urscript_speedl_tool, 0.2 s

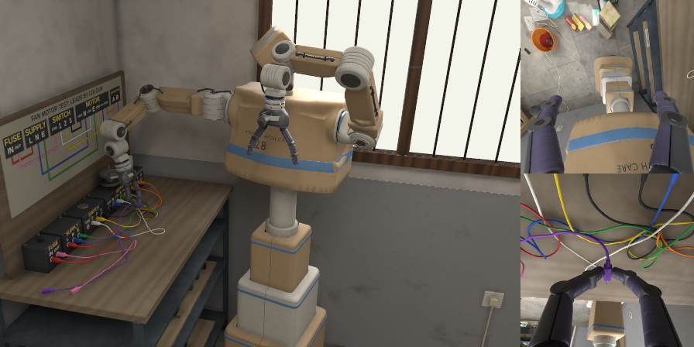R -455 885 1787, 28 96 -5, 18 0 98, 6, tips 0 -11 146, 0 12 146. L 53 529 1414, 0 100 0, -90 0 45, 126, tips 0 75 146, 0 -74 147. Base. Camera 981, 1 38 92, 100 -3 0

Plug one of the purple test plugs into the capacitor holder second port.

speedl(in_tool([0.037, 0.163, -0.008, 0.48, 0.01, 1.58]), a=5) # right
rq_move(255) # right
set_thumb([0.000, 0.000, 0.000]) # right
set_index([0.000, 0.000, 0.000]) # right
speedl(in_tool([-0.002, -0.001, 0.000, 0.00, 0.00, 0.00]), a=5) # left
rq_move(0) # left
set_thumb([0.000, 0.000, 0.000]) # left
set_index([0.000, 0.000, 0.000]) # left
set_base([0.000, 0.000, 0.00])
